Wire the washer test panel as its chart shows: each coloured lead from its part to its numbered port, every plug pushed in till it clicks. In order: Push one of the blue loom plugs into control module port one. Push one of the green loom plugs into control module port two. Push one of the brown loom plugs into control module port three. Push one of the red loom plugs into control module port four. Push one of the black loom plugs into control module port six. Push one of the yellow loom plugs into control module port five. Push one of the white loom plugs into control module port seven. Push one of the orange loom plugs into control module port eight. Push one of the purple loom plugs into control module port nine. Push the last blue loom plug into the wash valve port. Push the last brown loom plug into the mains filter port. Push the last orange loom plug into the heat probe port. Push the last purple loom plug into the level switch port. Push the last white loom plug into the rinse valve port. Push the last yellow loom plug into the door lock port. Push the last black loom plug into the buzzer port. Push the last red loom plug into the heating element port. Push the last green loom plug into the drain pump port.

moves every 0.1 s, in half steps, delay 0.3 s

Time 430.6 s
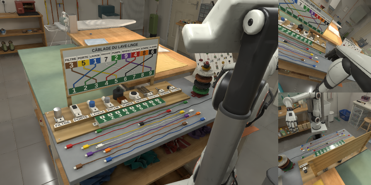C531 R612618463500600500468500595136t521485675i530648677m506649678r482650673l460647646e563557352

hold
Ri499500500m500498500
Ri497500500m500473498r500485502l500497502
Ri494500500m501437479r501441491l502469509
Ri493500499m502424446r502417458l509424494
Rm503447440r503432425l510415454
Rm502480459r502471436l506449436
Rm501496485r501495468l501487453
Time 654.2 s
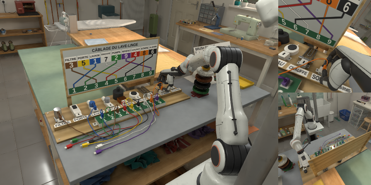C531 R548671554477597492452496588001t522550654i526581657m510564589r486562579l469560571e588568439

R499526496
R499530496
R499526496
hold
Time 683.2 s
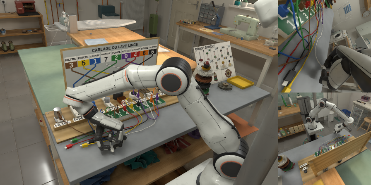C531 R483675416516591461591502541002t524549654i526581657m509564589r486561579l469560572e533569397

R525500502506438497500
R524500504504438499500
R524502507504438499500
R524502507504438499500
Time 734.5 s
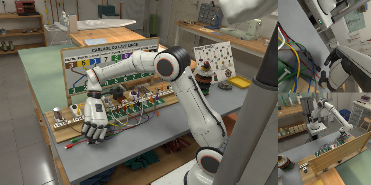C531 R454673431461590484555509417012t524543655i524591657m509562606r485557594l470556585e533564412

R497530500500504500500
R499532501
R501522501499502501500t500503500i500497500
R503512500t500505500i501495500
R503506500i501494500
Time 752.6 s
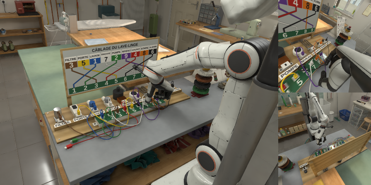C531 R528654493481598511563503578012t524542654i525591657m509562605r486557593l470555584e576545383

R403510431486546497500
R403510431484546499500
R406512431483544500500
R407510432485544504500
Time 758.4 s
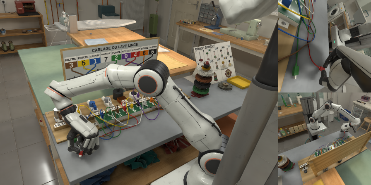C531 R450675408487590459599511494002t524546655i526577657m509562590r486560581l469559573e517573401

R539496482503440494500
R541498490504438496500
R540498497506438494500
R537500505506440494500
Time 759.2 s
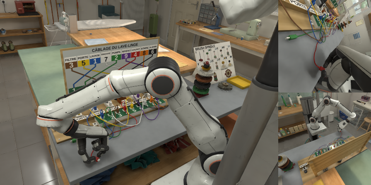C531 R470675403531591472561503579003t524546655i526577657m509564589r485560579l469560572e523564385

R536502515507440498500
R537502514506440500500
R538502515507440501500
R537502516506440503500
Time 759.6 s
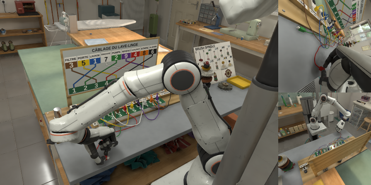C531 R478676408541591492520500598003t524546655i526577657m509564589r485560579l469560572e533557380

R536502515506440503500
R536504515506444503500t501509496i501494498r500501500
R533506512506450503500
R521514507504468501500
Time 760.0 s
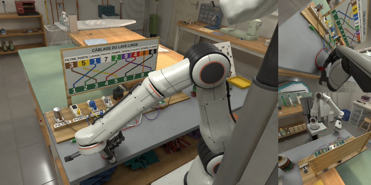C531 R486677412540591514474496596003t524546655i526577657m509564589r485560579l469560572e549550378

R510520504503486497500
R500518500511496483500
R497514497522502469500
R496516496528504460500
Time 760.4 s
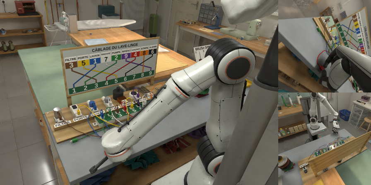C531 R491679415533590529446493584003t524547655i526578658m509564589r486561580l469560572e563546379

R497516497528504457500i502492496
R497516497529504456500
R497518497529504456500
R497518497528504457500
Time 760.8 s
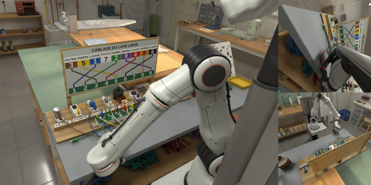C531 R491680415549578540445492583003t522547654i526578658m509564589r486561580l469560572e548551375

R499518499529504456500
R500520500529504456500
R503520500526504459500
R504516501515504473500
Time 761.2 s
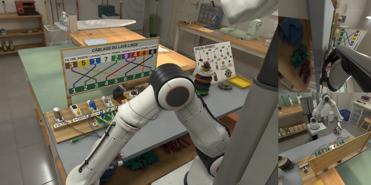C531 R491679415572544553444492583003t522547654i526578657m509564589r486561580l469560572e526563369

hold
hold
R509484503492500511500t504510496i502490495m500500501l501500501
R511456506481498526500t505518492i503483490m500499503r500499502l501499502
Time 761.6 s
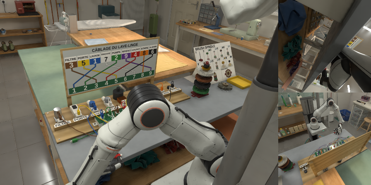C531 R490679415581519556444492583003t521547654i526579657m509564589r486561580l469560572e513576364

R526444519481504531500t505526487i505476484m500499502r500499501
R542452538482512530500
R560472559489522520500i503476484m500501499r500501498l500501499
R576486574495530511500i505475484m500501498
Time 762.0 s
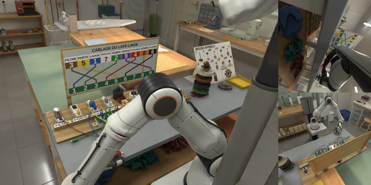C531 R491676415578530555444493583002t523547654i528578657m509564590r486561580l469559573e520569366

R583494581496530507500
R587494582497530506500
R590492579500526506500
R589492575500518506500
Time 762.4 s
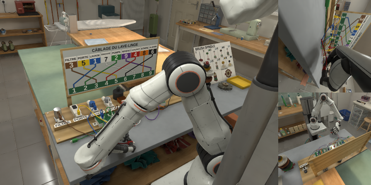C531 R506670428579548537462493592002t522547655i526578657m509564589r486561580l469560572e535557377

R592492575501514504500
R594492575503512506500
R593492574502508507500
R589490575502506507500
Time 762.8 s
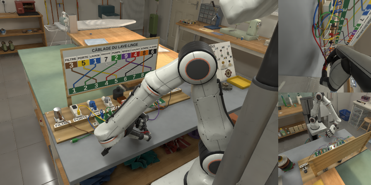C531 R526669445582553520479494598002t522547655i526578657m509564589r486561580l469560572e545552386

R575482581499502513500
R556474588496496521500
R537466594496488530500
R518462599495480537500
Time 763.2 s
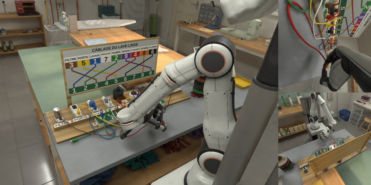C531 R545667461580559513488495599002t522547655i526578657m509564589r486561580l469560572e558548390

R508458597493478538500
R508456597493478541500
R505462586495480537500
R501470568498484531500
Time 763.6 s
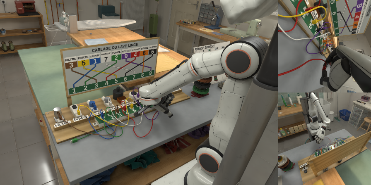C531 R551662482562577514481498598002t522547655i526578657m509564589r486561580l469560572e576545383

R499478555498488525500
R501480551497488523500
R498484548496488521500
R496488541495490520500
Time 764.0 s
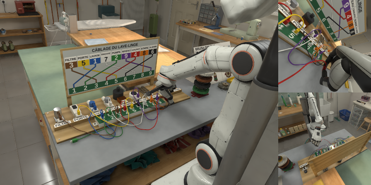C531 R551656498539591515470498595002t522548655i526578658m509564589r486561580l469560572e580545378

R495492534495492517500
R493494533495492517500
R493494533495492517500
R493494533495492517500
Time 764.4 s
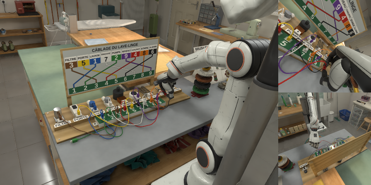C531 R549654508524596512463497593002t522548655i526578658m509564589r486561580l469560572e578545382

R492496534493492518500
R489496540490490521500
R488496547489488526500
R485494550488488527500
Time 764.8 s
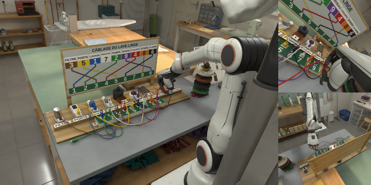C531 R547653515512599509458497591002t522548655i526578658m509564589r486561580l469560572e577545388

R484496551489488528500
R480506558488488530500
R475520565488488530500
R472538557492492520500
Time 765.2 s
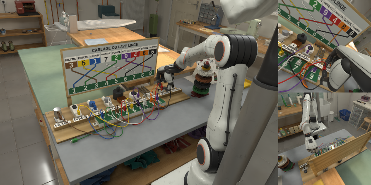C531 R544652524497600501452497588002t522548655i526578658m509564589r486561580l469560572e576547402

R475546540
R485528516
R494508503
R500498497
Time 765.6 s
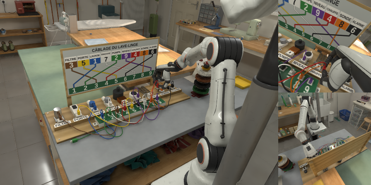C531 R539656536479597491446496584002t522548655i526578658m509564589r486561580l469560572e577555422

Rt505521490i504478486m500500499r499501499l500500499
Rt504517492i503482489m500501497r499501497l500501498
Rt503513495i502486492
Rt503512495i501487492m499500500r500501499l501500500
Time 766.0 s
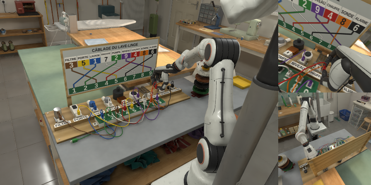C531 R537660539478597492446495584002t522547655i526578658m509564589r486561580l469560572e576557425

Rm500500502r500500501
hold
R499498499
hold
